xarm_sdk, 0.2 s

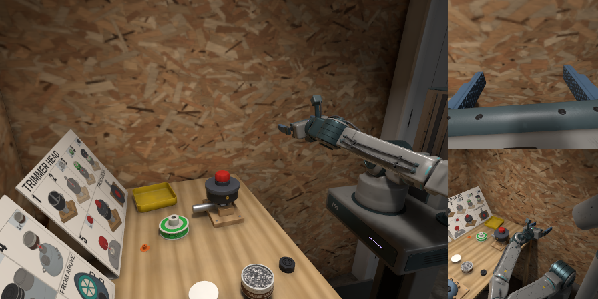R 304 -163 1115, -5 -99 -12, -98 2 21, 110. Base. Camera 742 655 1341, -20 -92 -34, -98 21 0
arm.set_servo_cartesian([303.9, -162.9, 1114.8, 119.0, -75.9, -30.9])
arm.set_gripper_position(850)
base.move(0.0, 0.0, 0.0)

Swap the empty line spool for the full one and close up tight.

arm.set_servo_cartesian([311.7, -159.6, 1127.2, 130.6, -76.1, -38.2])
arm.set_gripper_position(827)
